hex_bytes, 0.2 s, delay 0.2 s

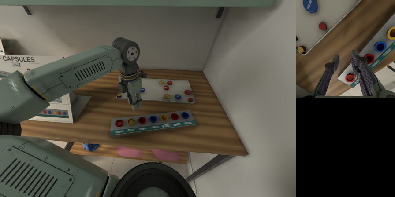R -70 375 349, 0 100 -1, 70 -1 -72, 34. Base. Head 6 45. Camera 1248, 0 70 71, 100 0 0

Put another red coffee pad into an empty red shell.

91177D7FF7FE80F572B7B800800800800800
